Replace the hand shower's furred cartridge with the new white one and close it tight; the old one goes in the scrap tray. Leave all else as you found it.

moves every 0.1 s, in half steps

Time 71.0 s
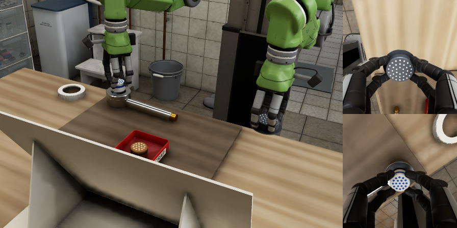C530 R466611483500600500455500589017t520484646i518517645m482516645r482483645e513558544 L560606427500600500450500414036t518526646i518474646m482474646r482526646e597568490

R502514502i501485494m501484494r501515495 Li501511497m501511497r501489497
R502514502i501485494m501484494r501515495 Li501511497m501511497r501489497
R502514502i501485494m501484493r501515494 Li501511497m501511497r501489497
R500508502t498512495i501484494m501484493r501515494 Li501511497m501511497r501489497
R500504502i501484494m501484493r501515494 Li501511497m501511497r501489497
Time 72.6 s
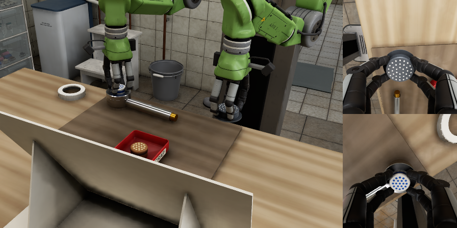C530 R466615483501600500455500589025t519480646i518521646m482521646r482480646e513559544 L536606441500600500450500414036t519526646i518474646m482474646r482526646e590568490

R494458504t499482501i500518501m500517501r500481501 L403498560t499488496i501518494m501517494r501483494
R467458516500498502500t500482501i500519501m500519501r500481501 L403498560i501518495m501517495r501483495
R435470529500494500500t500483500i500519500m500519500r500482500 L403500562i501517495m501517495r501483495
R414486536500490500500t500483500i500518500m500519500r500482500 L401500562i501517495m501517495r501483495
R406500540500490500500t500482500i500519500m500519500r500482500 L401498560i501517495m501517495r501483495
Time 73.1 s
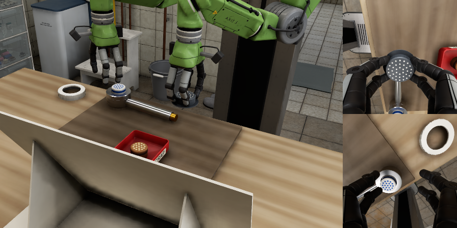C530 R455607488500600500451501587079t519452647i518548647m482547647r482453647e509555542 L511606457501600500450500414035t518526646i518474646m482474646r482526646e576565490

R402504540500488500500t500485500i500519500m500518500r500481500 L401498560i501517495m501517495r501483495
R404506540500488502500t500488500i500513500m500513500 L403498560i501517495m501517495r501483495
R412516538502490502500t500491500 L403498560i501517495m501517495r501483495
R423528533500492502500 L403498560i501517495m501517495r501483495
R451538522500494502500t500499500 L405498560i501517495m501517495r501483495
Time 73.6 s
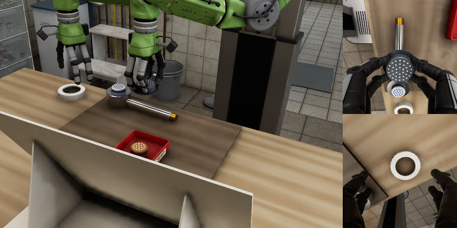C530 R432610497501600500444501583116t519434647i518566647m482566647r482435647e495553538 L487607471501600500450500414035t518526646i518474646m482474646r482526646e558557492

R482542511 L409498558i501517495m501517495r501483495
R500528502 L424496549i501517495m501517495r501483495
L444496537i501517495m501517495r501483495
L471496519i501517495m501517495r501483495
R506498500 Li501518495m501517495r501483495
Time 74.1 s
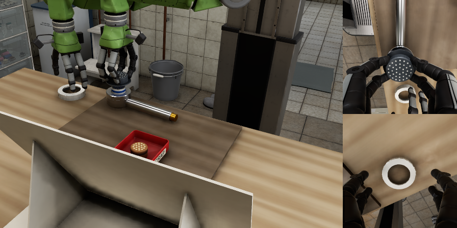C530 R427617499501600500442500582116t519434647i518566647m482566647r482435647e494555538 L466607483501600500450500414035t518526646i518474646m482474646r482526646e543545495

Lt500490497i501514496m501514496r501487496
Lt500492498i501511497m501511497r501490497
Li501511497m501511497r501490497
Li501511497m501511497r501489497
L502498502i501511497m501511497r501489497
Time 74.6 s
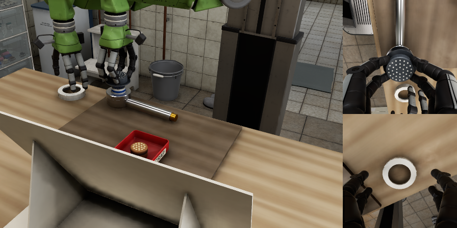C530 R428617499500600500442500582116t519434647i518566647m482566647r482435647e494555538 L466607483500600500450500414036t518526646i518474646m482474646r482526646e543545495

hold
R504498500
hold
hold
hold
R502514500t500506500i500495500m500495500r500506500 L504508500
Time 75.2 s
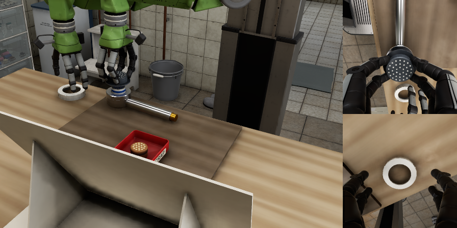C530 R428617499500600500442500582116t519434647i518566647m482566647r482435647e494555538 L466607483500600500450500414036t518526646i518474646m482474646r482526646e543545495

R502530498t500512500i500489500m500490500r500511500 L504520500
R502538500t500511500i500489500m500489500r500512500 L504522502
R500534500t500508500i500489500m500490500r500512500 L502518502
R502526502t500504500i500489500m500489500r500512500 L504518502
R504516500t500504500i500489500m500489500r500512500 L504518500
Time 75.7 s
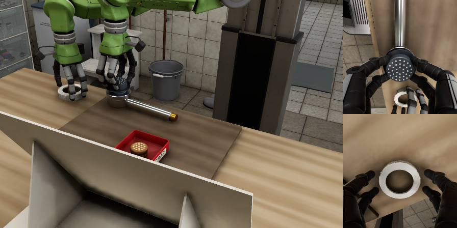C530 R427625499501600500442500582090t519447647i518553647m482554647r482449647e494557538 L466611483500600500450500414036t518526646i518474646m482474646r482526646e543545495

R504506500t500505500i500489500m500489500r500511500 L504514500
Rt500507500i500490500m500490500r500505500 L504508500
R502498502t500508500i500501500m500501500r500499500 L504504500
Rt500509500i500502500r500500499
Rt500498500i500497500m500497500r500503500
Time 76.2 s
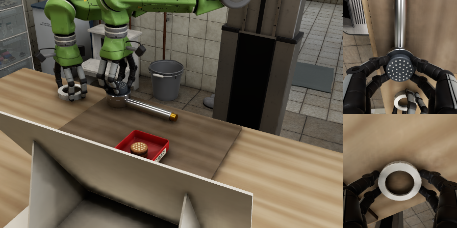C530 R428627498500600500442500582072t519457647i518545647m482545647r482456647e494557538 L466614483500600500450500414036t518526646i518474646m482474646r482526646e543545495

Rt500501500i500487499m500487499r500511500
Rt500506499i500478497m500478497r500519498
Rt500512499i500477496m500477496r500523497
Ri500480497m500481497r500524497 L504500502t500494499i501509498m501508498r501492498
Ri500481497 Lt500498499i500503499m500503499r500497499
R502494500r500524496 L504500502500498500500t500501500i500499500m500499500r500501500
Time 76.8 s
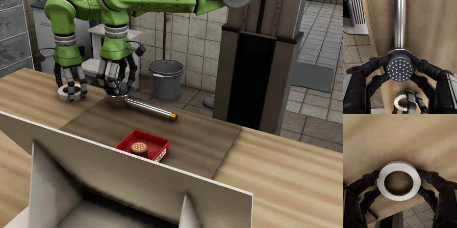C530 R427627498500600500442500582068t519456647i518540646m482540647r482456647e494557538 L466614483500600500450500414037t519526646i518474646m482474646r482527646e543545495

R502478500 Lt500501500i500499500m500499500r500501500
R502458500 Lt500502500i500498500m500498500r500502500
R502434502 L504498500t500502500i500498500m500498500r500502500
R506420500 L504492500t500506500i500493500m500494500r500506500
R518418495500498500500 L504474500t500511500i500487500m500488500r500513500
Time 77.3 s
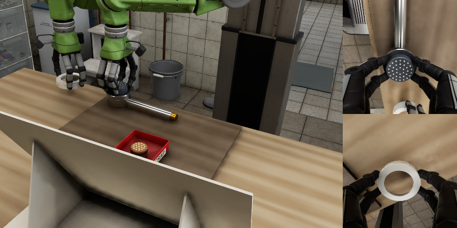C530 R427615498500600500442500582068t519456647i518540646m482540647r482456646e494555538 L466614483500600500450500413044t519530646i518471646m482471646r482530646e543545495

R537426486500494500500 L508456498500502500500t500515500i500484500m500484500r500517500
R563452475502490500500 L531454481504502498500m500487501r500512501
R587478468502488498500 L560462461508500496500i500493500
R598498464502486498500 L582482444510500494500r500502500
R600502461500486500500 L591496436512500491500m500499500
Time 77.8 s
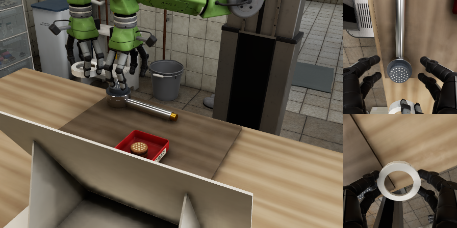C530 R444605492500600500435500576068t519456647i518540646m482540647r482456646e504553540 L476605476502600504450504414074t519545646i518455646m482455647r482545647e550551492

R600504461500486500500 L593506434512500491500
R595504466500488498500 L587508438512500491500
R577504473500490498500 L570516455510500494500
R557502479500492498500 L549522472506500496500
R532502491 L526518489502500496500
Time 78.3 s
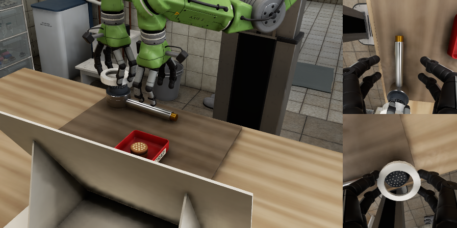C530 R465606484499600501428499569068t519456647i518540646m482540647r482456646e513555544 L495609463507599513450515414075t519545646i518455646m482455647r482546646e562558486

L510506498
hold
hold
R502508500498456500500t500514498i500476496m500477496r500529495 L504522506500498500500t500497501i500503501m500503500r500497500
R500520502498418500500t500524495i500463490m500464490r500541489 L508544510t500491501i500509501m500508500r500491500
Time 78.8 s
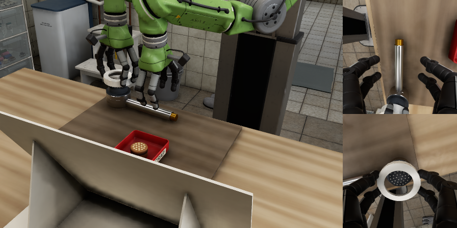C530 R466607483500600500421500561068t519456647i518540646m482540647r482456646e513555544 L496611463508599513451515414074t519545646i518455646m482455647r482545646e562558486

R502526502500434500500t499526495i500461489m500461489r500544488 L511554512500498500500t500488500i500512500m500512500r500488500
R502524502500474500500t499525495i500460488m500461488r500543487 L508550510t500488500i500512500m500512500r500488500
R502520502 L504540506t500488500i500512500m500512500r500488500
R502518502t499524496i500461489m500462489r500541489 L504526504t500488500i500512500m500512500r500488500
R502514500i500462489 L502510502500500502500t500488500i500512500m500513500r500488500
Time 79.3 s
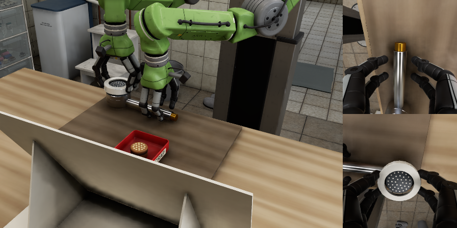C530 R466613484500600500406500535066t519458647i518540646m482540646r482457646e513556545 L498623465508599513452516414038t519526647i518472647m482472647r482528647e564560487

R502512500 Lt500487500i500512500m500513500r500488500
R504510502 Lt500495500i500511500m500512500r500488500
R504508502500508500500t499523496m500463490r500540489 Lt500497500i500506500m500506500r500495500
R504504502500550500500 Lt500496499i500503499m500504499r500499500
R504502502500594500500 Lt500486495i500515494m500516493r500486494
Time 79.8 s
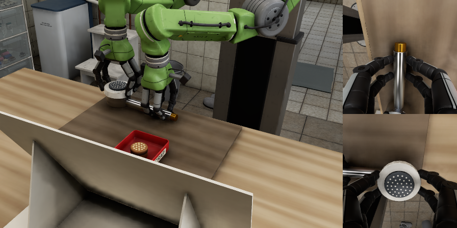C530 R466616483500600500412500548067t519458647i518540646m482540646r482457646e513557545 L498623465508599514451516414021t519518648i518481648m482481648r482519647e564560487

R504502502500620500500 Lt500478490i500527487m500528486r500473487
R504502500500624500500 Lt500476489i500530485m500531484r500470485
R504502500502624500500 Lt500478490i500529486m500529486r500473487
R504502500502626500500 Lt500479490i500528486
R504502500500626500500 Lr500474487
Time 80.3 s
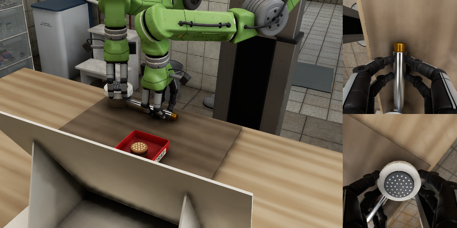C530 R466616483501600500502500600067t519458647i518540646m482540646r482457646e513561544 L498623465508599514451516414018t519516647i518482647m482482647r482517646e564560487

R504502500500626500500 Li500527487
R504500500502624500500t500522496i501463490 Lt500480491
R504500498502624500500
R502502498502624500500
R502500498502626500500
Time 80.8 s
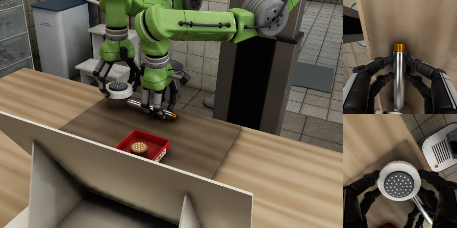C530 R466616483500600499591500542066t519458646i518540646m482540646r482457646e513564544 L498623465508599514451516414018t519516647i518482647m482482647r482517646e564560487

R502500498500624500500
R502500500500624498500
R500500500500624498500
R500500500500624498500
R500500500500624500500
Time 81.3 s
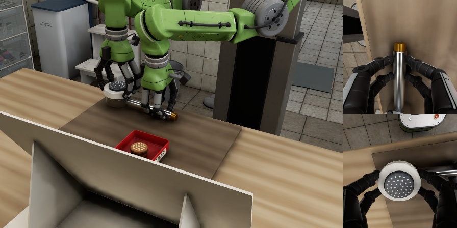C530 R466616483500600500577500436066t519458646i518540646m482540646r482457646e513567544 L498623465508599514451516414018t519516647i518482647m482482647r482517646e564560487

R500500500500624500500
R500500502500624498500
R500500502498624498500
R500500502500624500500
R500500504500624500500t499522496i501463490m501464490r501539489
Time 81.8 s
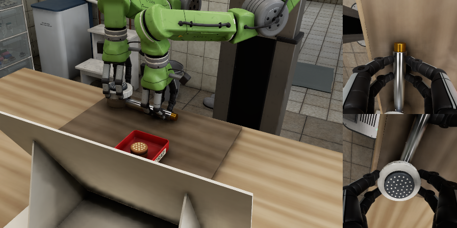C530 R466616483500600500487500401066t519458646i518540646m482540646r482458646e512569543 L498623465508599514451516414018t519516647i518482647m482482647r482517646e564560487

R500500504498624500500
R500500504498616500500
R502500504500576500500
R502500502500530500500
hold
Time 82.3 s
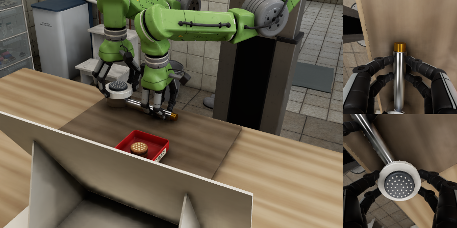C530 R466616483500600500414500448066t519458646i518540646m482540646r482458646e512570543 L498623465508599514451516414018t519516647i518482647m482482647r482517646e564560487

Ri501463490m501464490r501539490
Rt499517498i501472494m501472494r501530494
Rt500506499i500490499m500490499r500511499
R502500502500498500500t500499500i500501500m500501500r500499500
Rt500499500i500501500m500501500r500499500
Rt500498500i500501500m500501500r500499500
R502500502t500498500i500501500m500502500r500498500
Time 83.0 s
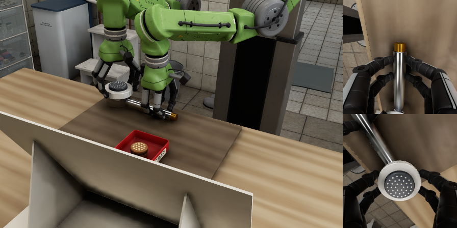C530 R466616483500600500415500447072t519455646i518543646m482543646r482455646e512570543 L498623465508599514451516414018t519516647i518482647m482482647r482517646e564560487

R502500502500492500500t500495500i500506500m500506500r500495500
R502498502500452500500t499494500i500508500m500508500r500494500
R502498500500410500500t499497500m500506500r500497500
R502498500498386500500i500503500m500502500
R504498500498382500500
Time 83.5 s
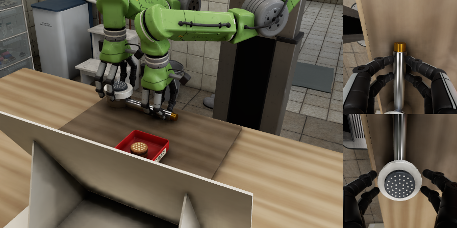C530 R466616483501600500464500407084t518450646i518550646m482550646r482450646e512569543 L498623465508599514451516414018t519516647i518482647m482482647r482517646e564560487

R504496500500382500500i500499500
R502496500500382502500
R502498502500382502500e502484502 Le500502500
R504500502500382500500
R504498500500382500500
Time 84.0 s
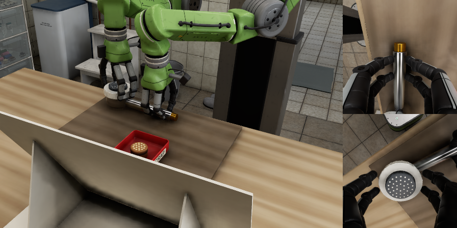C530 R466616483500600500564500423083t518450646i518550646m482550646r482450646e513566544 L498623465508599514451516414018t519516647i518482647m482482647r482517646e564561487

R502498500500382500500
R504498502500382500500
R504498502500382500500
R502498500498382500500
R502498500498382500500
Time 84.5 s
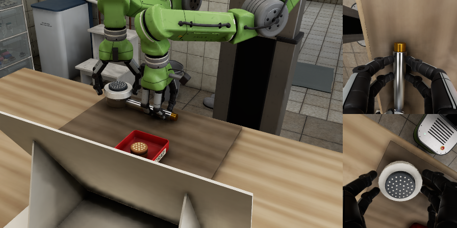C530 R466616483501600500598499519083t518450646i518550646m482550646r482450646e513564544 L498623465508599514451516414018t519516647i518482647m482482647r482517646e564561487

R504498502500382500500
R502496502500382502500
R502496500500382502500
R504498500500382500500
R504498500500382500500
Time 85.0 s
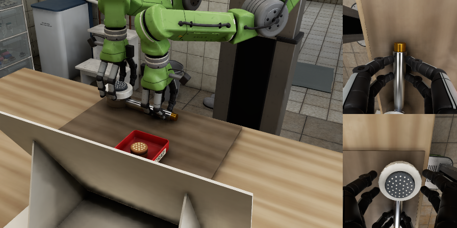C530 R466616483500600500531500595083t518450646i518550646m482550646r482450646e513561544 L498623465508599514451516414018t519516647i518482647m482482647r482517646e564561487

R504498502498380500500
R502498502498382500500
R502498502500382500500
R502498500500382500500
R504498500500390500500
